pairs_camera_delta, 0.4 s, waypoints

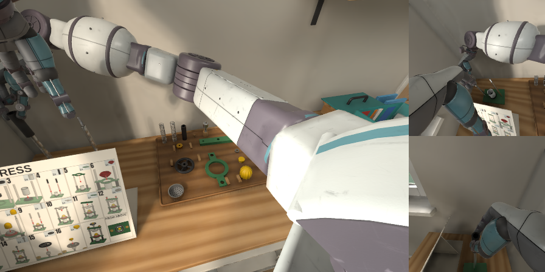R -552 -67 534, 3 98 22, -100 4 -2, 6, tips 24 40 152, 25 77 154, 9 56 79. L -303 -77 362, 1 75 66, 78 41 -47, 119, tips 22 14 152, 30 -130 154, 6 -130 154. Base. Head -52 42. Camera 638, 0 -75 -66

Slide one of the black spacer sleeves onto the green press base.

R: position x=+0 y=-2 z=+2 rotation rx=+0.8 ry=+0.5 rz=+0.3 grip=-6 thumb thumb_x=+3 thumb_y=+15 thumb_z=-5 index index_x=+2 index_y=-16 index_z=-6 middle middle_x=+0 middle_y=-1 middle_z=+0 | L: position x=+0 y=+0 z=+0 rotation rx=-0.1 ry=-0.6 rz=-0.1 | base forward=+0 left=+0 turn_left=+0.0
